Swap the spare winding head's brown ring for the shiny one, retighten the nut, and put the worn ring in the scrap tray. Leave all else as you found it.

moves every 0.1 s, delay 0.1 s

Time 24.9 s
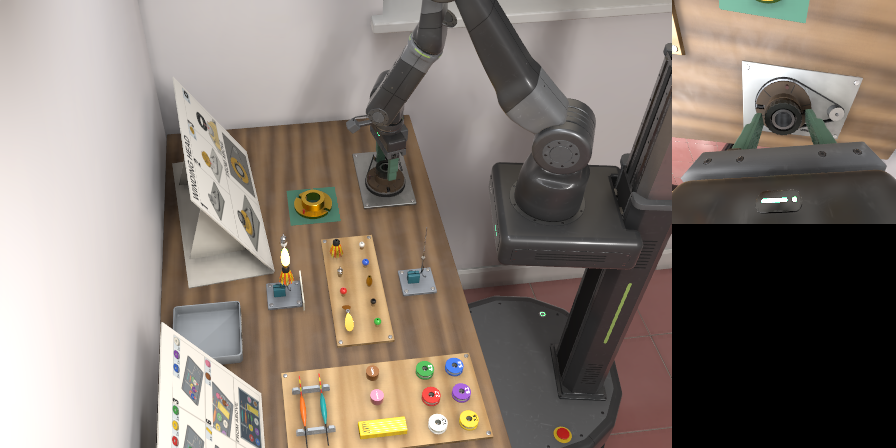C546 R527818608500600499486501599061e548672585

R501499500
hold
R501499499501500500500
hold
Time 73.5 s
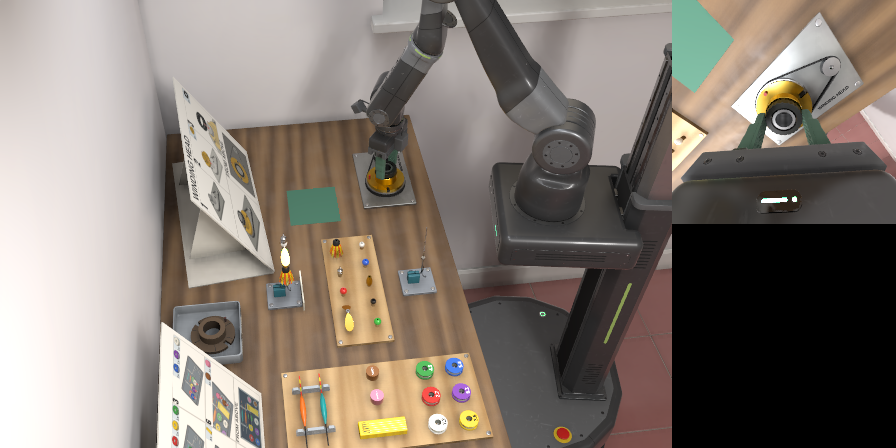C546 R527818608500600500550500586051e547672585

R501500500500525500490
R500500500500548500500
R500500500501558500500
R500500501501559500500
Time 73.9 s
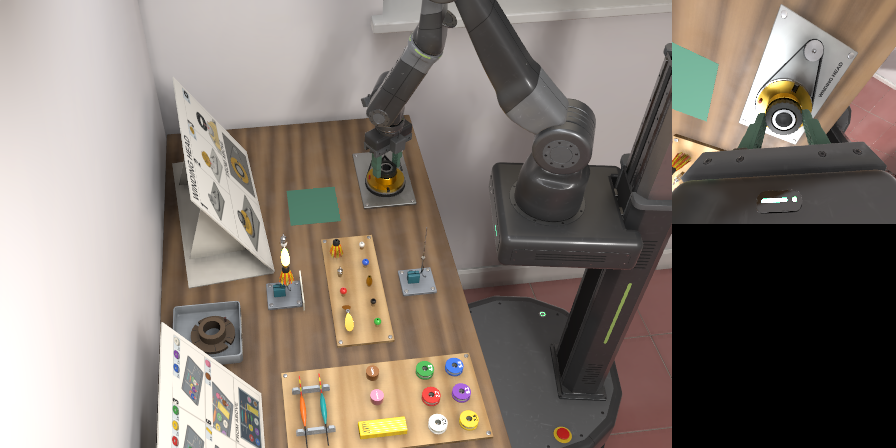C546 R527818608500600500590500543051e547672585

R501500501500559500500
R501500501500559500500
R501500501500559500500
R501500501500560500500
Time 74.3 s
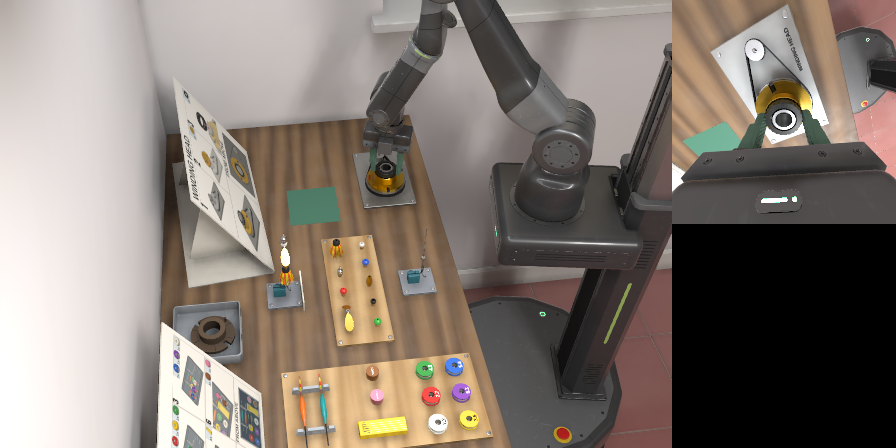C546 R527818608500600500591500457051e547672585

R501500501500560500500
R501500501500559499500
R502500500500559499500
R502500500500559500500
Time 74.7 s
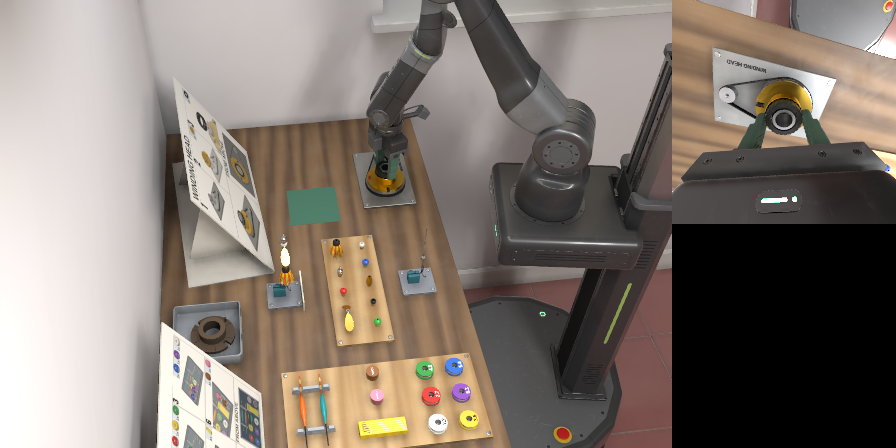C546 R527818608500600500523500403051e547672585

R502500500500560500500
R502500500500560500500
R502500500500559500500
R502500500500559500500
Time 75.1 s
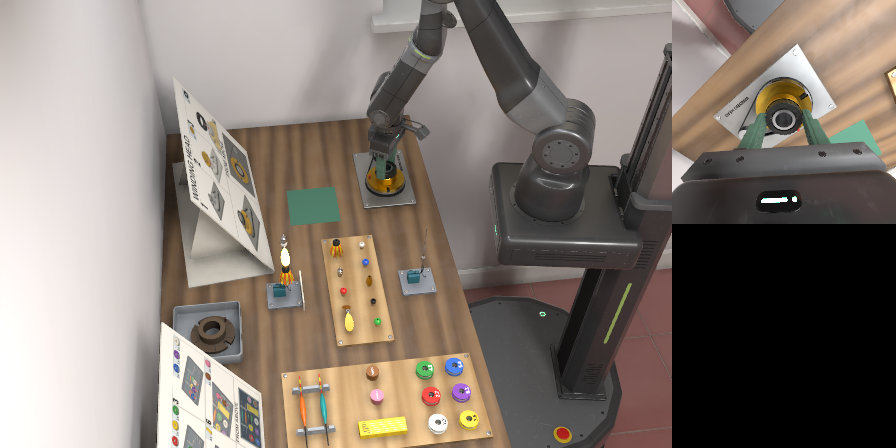C546 R527818608500600500439500421051e547672585

R502500500500560500500
R502500499500560500500
R501500499500559500500
R501500499500559500500
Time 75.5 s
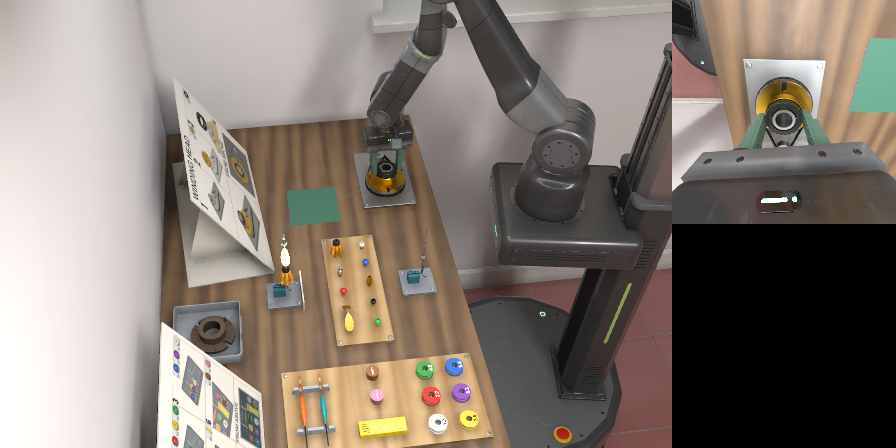C546 R527819608500600500400500499051e547672585

R501500499500560500500
R501500499500560500500
R501500499500559500500
R501500500500559500500
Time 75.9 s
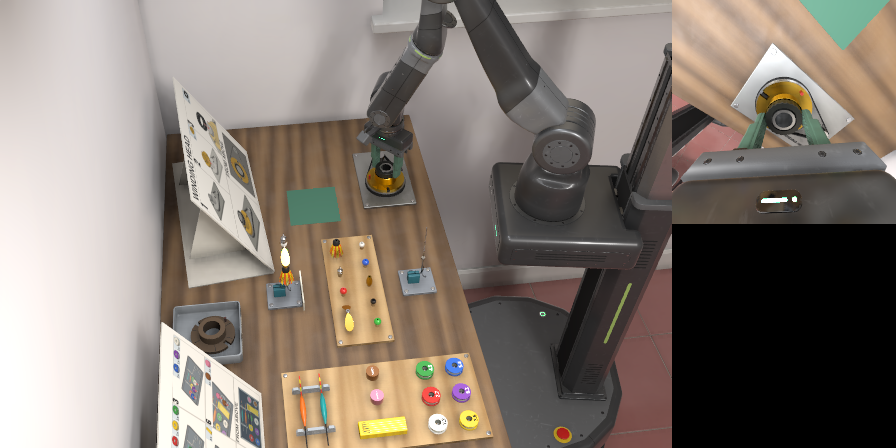C546 R527819608500600500436500577051e547673585

R500500500500560500500
R500500500500556500500
R500500500500535500500
hold
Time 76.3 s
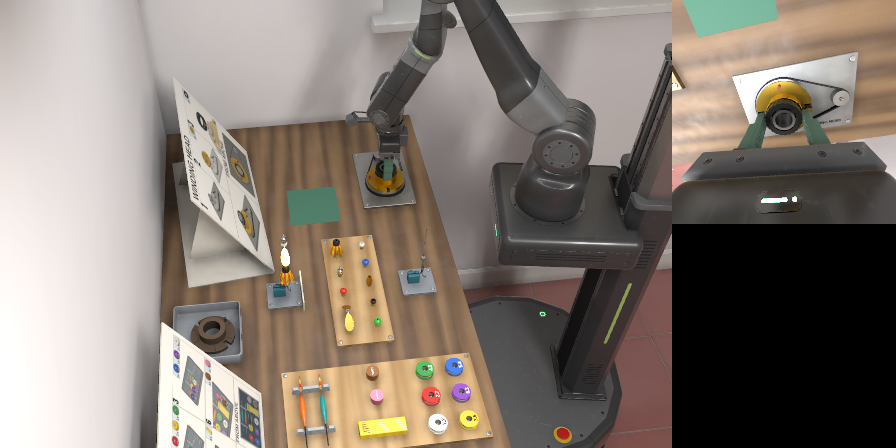C546 R527819608500600500505500600051e547673585

hold
hold
R500500500500500500510
hold
hold
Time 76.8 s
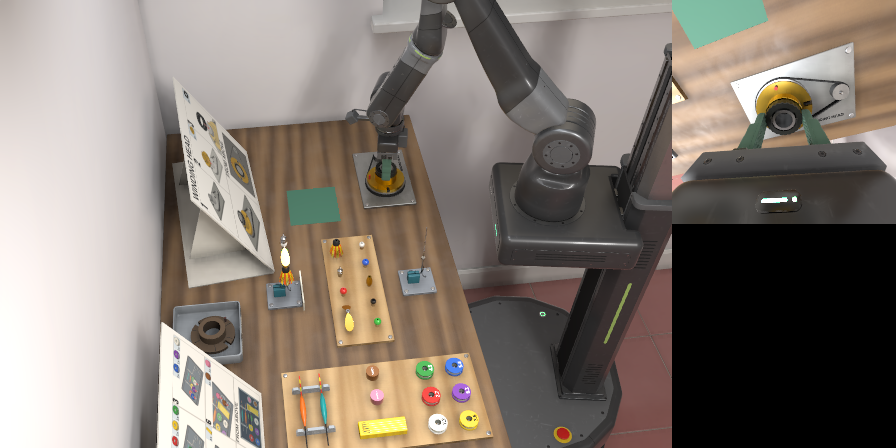C546 R527819608500600500507500600061e547673585

hold
R501499499500487500500
R501499499500465501500
R501499500500449501500
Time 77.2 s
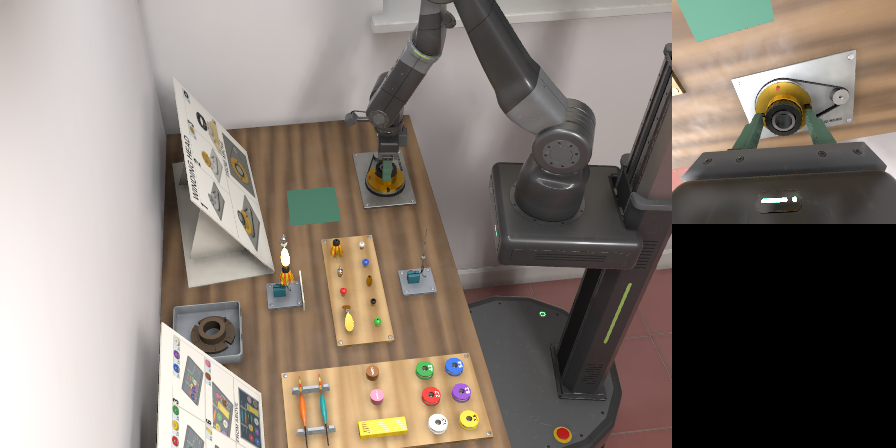C546 R527819608500600500483500599061e547673585

R501499500500444500500
R501499500500444500500
R501499499500444500500
R501499499500444500500
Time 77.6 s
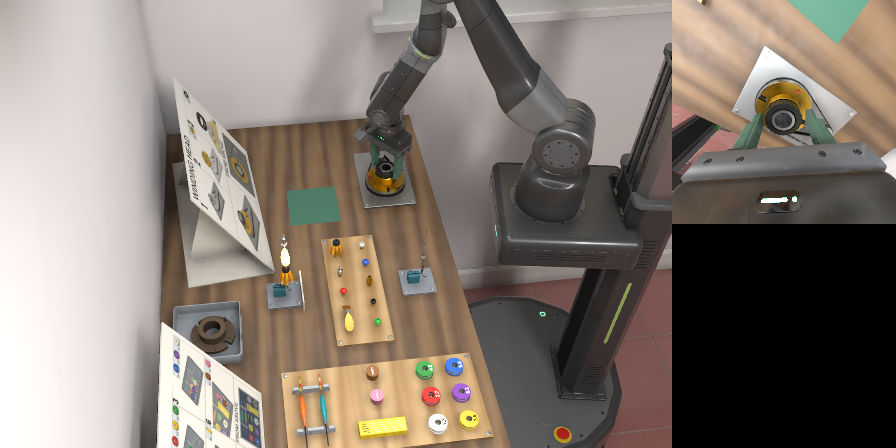C546 R527819608500600500415500553061e547673585

R501499499500443500500
R501499500500443500500
R501500500500444500500
R501500500500457500500
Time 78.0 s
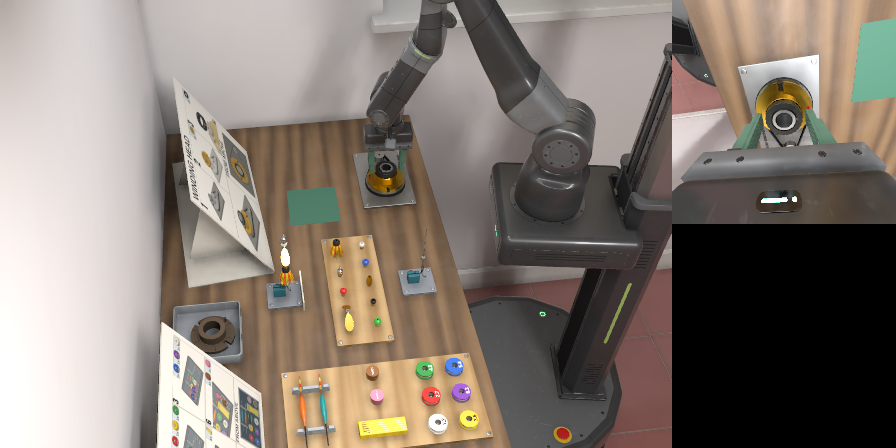C546 R527819608500600500404500471061e547673585

R501499499500479500500
R501499499
hold
hold
R501499500500500500460
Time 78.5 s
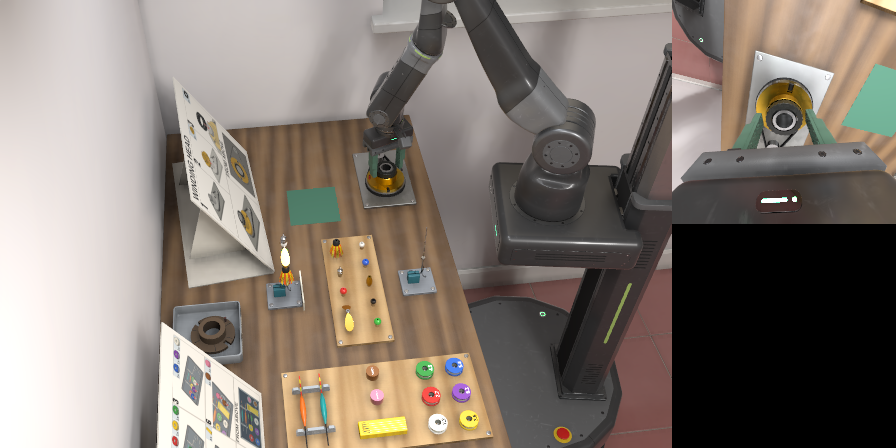C546 R527818608500600500411500454061e547673585

R501499500500500500460
R501499500500500500460
hold
R501500499
R501500499500500500460
R501500499500500500490
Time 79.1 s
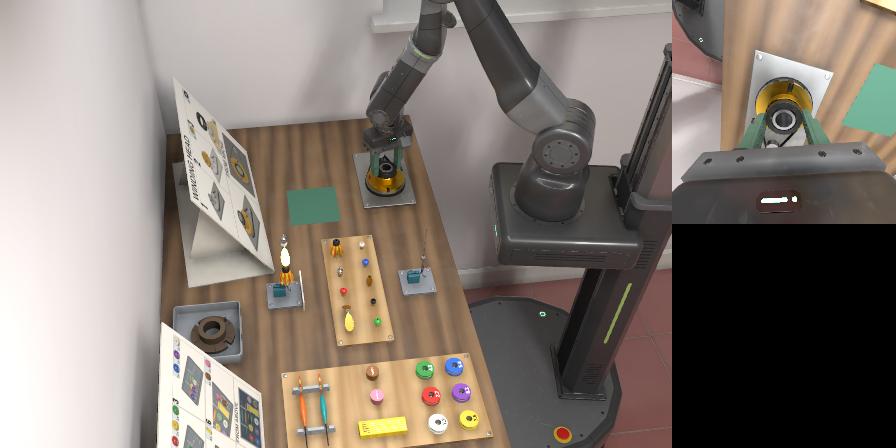C546 R527818608500600500411500454051e547672585

R501500499500500500490
R501500499500513500490
R501500499500537500500
R501500499500553500500
R501500499500558500500
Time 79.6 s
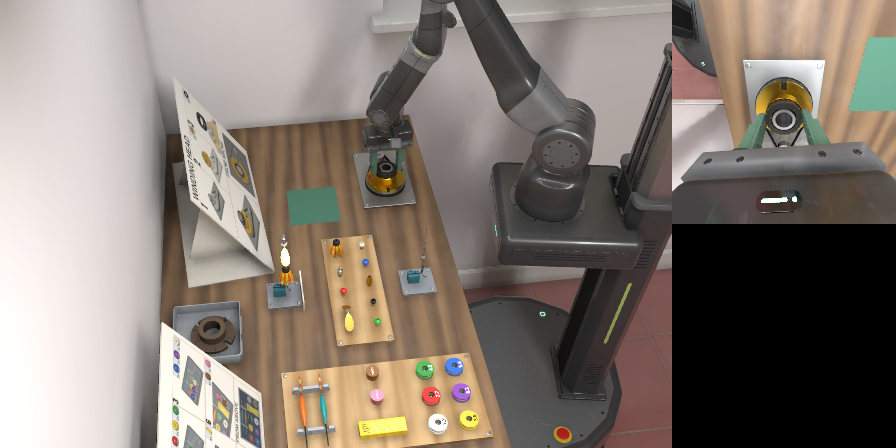C546 R527818608500600500400500499051e547672585

R501500499500559500500
R501500499500559500500
R501500499500554500500
R500500499500547500500
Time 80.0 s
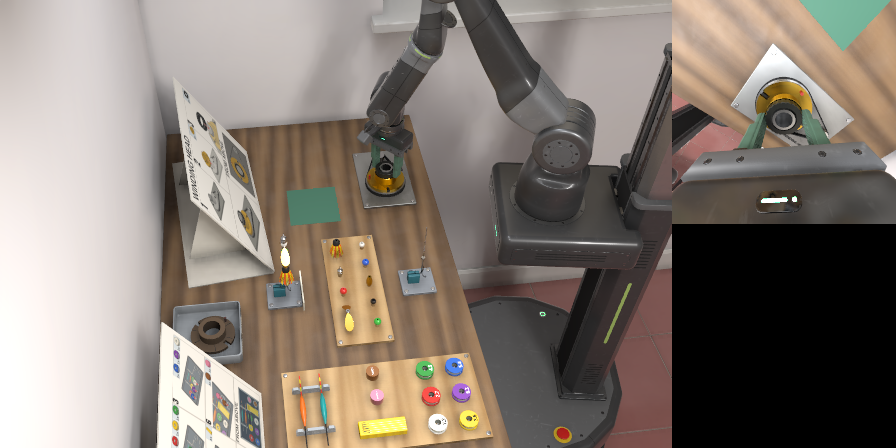C546 R527819608500600500434500575051e547672585

R500500500500543500500
R500500500500542500500
R500500500500534500490
R500499500500517500490
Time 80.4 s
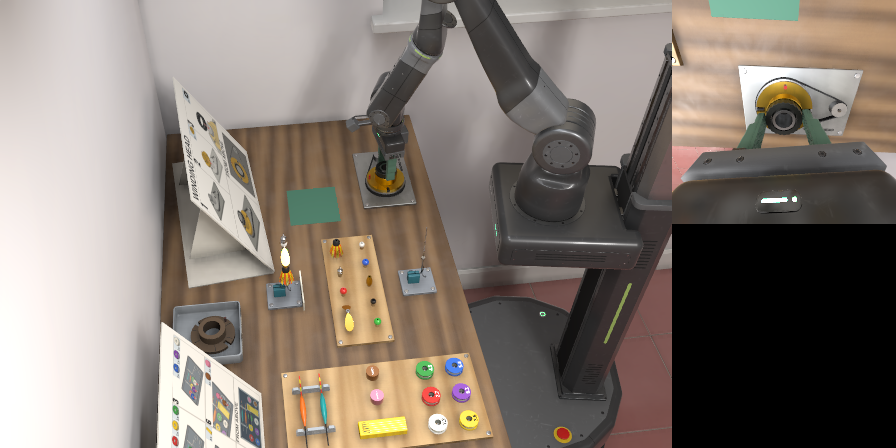C546 R527819608500600500484500599052e547673585

R501499500500506500490
hold
hold
hold
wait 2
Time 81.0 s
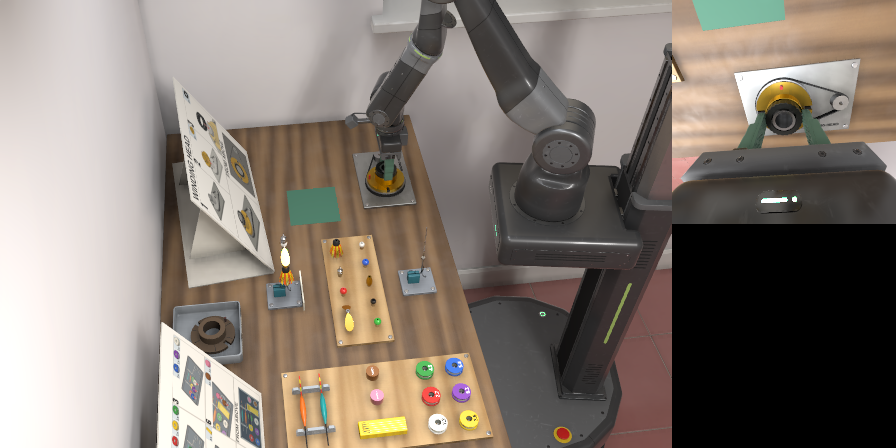C546 R527819608500600500489500599051e547673585

R501499500500501500521
hold
hold
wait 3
R501494499
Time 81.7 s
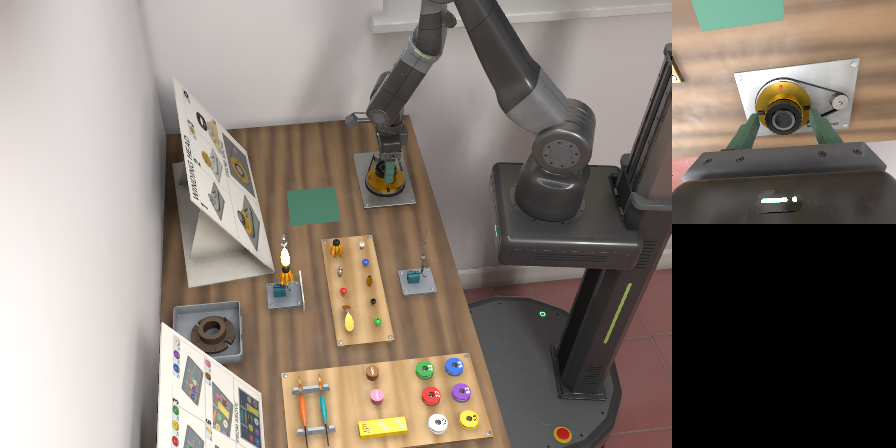C546 R527819608500600500489500599072e547673585

R501482499
R501469500
R501458500
R501458499
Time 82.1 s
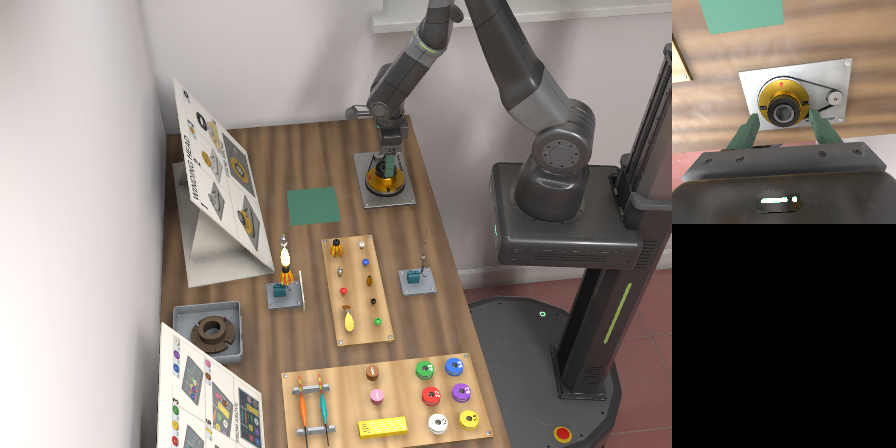C546 R527809608500600500489500599072e558664582

R501467499
R501480500
R500491500
hold
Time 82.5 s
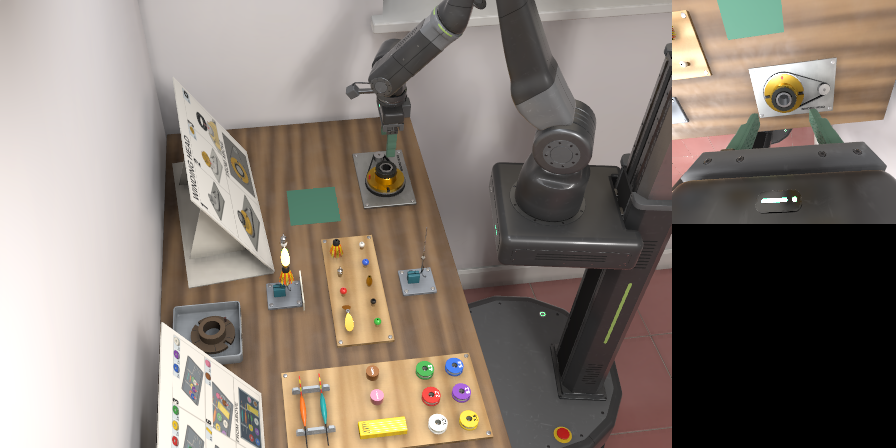C546 R527797608500600500489500599072e566659579

hold
hold
hold
hold
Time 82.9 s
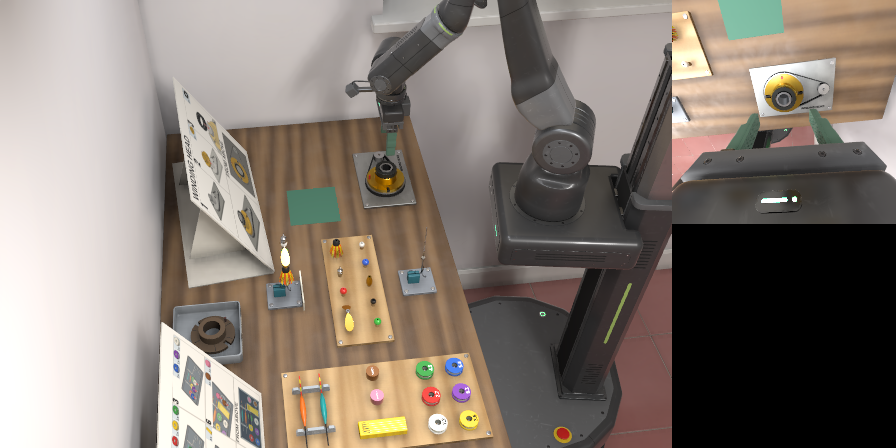C546 R527797608500600500489500599072e566659579

hold
hold
hold
hold
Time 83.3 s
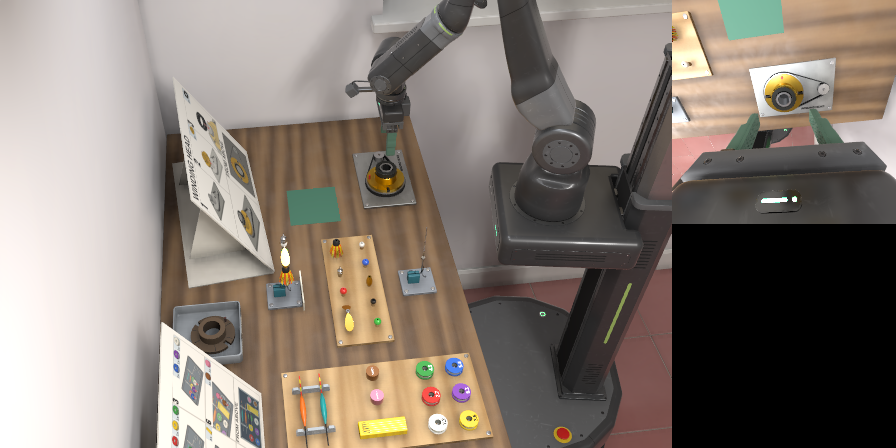C546 R527797608500600500489500599072e566659579

hold
hold
hold
hold
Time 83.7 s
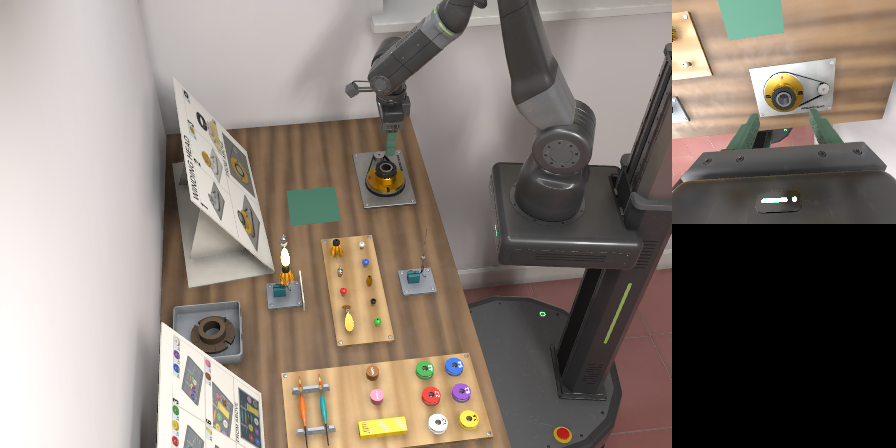C546 R527797608500600500489500599072e566659579

done
